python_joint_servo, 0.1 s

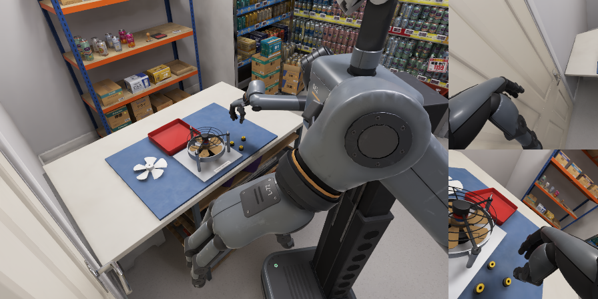R joints -41 22 18 128 5 -67 49, 288 -527 171, 1 1 -100, 58 -81 0, 28, tips 17 25 124, 26 69 125, 6 69 125, -13 40 66. L joints -5 88 50 121 94 -97 28, 428 416 615, 0 0 -100, -100 0 0, 96, tips 17 13 122, 29 -106 123, 6 -107 125, -18 -107 121. Torso joints 863. Base. Camera 459 602 946, -6 -76 -65, -99 12 -5
right.servo_j([-0.711, 0.383, 0.309, 2.241, 0.092, -1.165, 0.860])
right.gripper.move(0.028)
right.move_thumb(0.017, 0.025, 0.124)
right.move_index(0.026, 0.069, 0.125)
right.move_middle(0.006, 0.069, 0.125)
right.move_ring(-0.013, 0.040, 0.066)
left.servo_j([-0.089, 1.536, 0.876, 2.107, 1.638, -1.701, 0.497])
left.gripper.move(0.096)
left.move_thumb(0.017, 0.013, 0.122)
left.move_index(0.029, -0.106, 0.123)
left.move_middle(0.006, -0.107, 0.125)
left.move_ring(-0.018, -0.107, 0.121)
torso.move(0.863)
base.move(0.000, 0.000, 0.000)

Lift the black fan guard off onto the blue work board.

right.servo_j([-0.558, 0.419, 0.249, 2.247, 0.039, -1.340, 0.926])
right.gripper.move(0.036)
right.move_thumb(0.017, 0.021, 0.124)
right.move_index(0.026, 0.073, 0.125)
right.move_middle(0.006, 0.072, 0.125)
left.servo_j([-0.088, 1.538, 0.874, 2.106, 1.638, -1.700, 0.497])
base.move(0.000, 0.000, 0.001)
